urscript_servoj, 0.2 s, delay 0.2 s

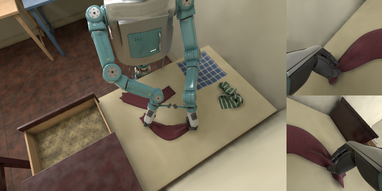R joints 68 3 -102 63 36 -84 121, 529 -78 15, 1 -1 -100, 69 -72 1, 16, tips 15 27 125, 21 59 125, 4 57 125. L joints 42 9 -38 60 4 -58 43, 611 161 15, 1 0 -100, -99 -16 -1, 14, tips 15 -30 125, 21 -60 125, 4 -58 125. Torso joints 368. Base. Camera 836 -165 1005, -46 8 -89, 24 97 -3
servoj([1.1831, 0.0609, -1.7722, 1.0909, 0.6241, -1.4704, 2.1155]) # right
rq_move(213) # right
set_thumb([0.015, 0.027, 0.125]) # right
set_index([0.021, 0.059, 0.125]) # right
set_middle([0.004, 0.057, 0.125]) # right
servoj([0.7395, 0.1636, -0.6675, 1.0549, 0.0675, -1.0193, 0.7582]) # left
rq_move(217) # left
set_thumb([0.015, -0.030, 0.125]) # left
set_index([0.021, -0.060, 0.125]) # left
set_middle([0.004, -0.058, 0.125]) # left
set_torso([0.368])
set_base([0.000, 0.000, 0.0000])

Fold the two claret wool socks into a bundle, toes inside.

servoj([1.1765, 0.0556, -1.7761, 1.0745, 0.6230, -1.4636, 2.1137]) # right
rq_move(251) # right
set_thumb([0.015, 0.036, 0.124]) # right
set_index([0.021, 0.052, 0.125]) # right
set_middle([0.004, 0.051, 0.126]) # right
servoj([0.7399, 0.1610, -0.6686, 1.0377, 0.0689, -1.0120, 0.7559]) # left
rq_move(255) # left
set_thumb([0.015, -0.038, 0.124]) # left
set_index([0.021, -0.054, 0.125]) # left
set_middle([0.004, -0.051, 0.125]) # left
set_base([0.000, 0.000, -0.0001])
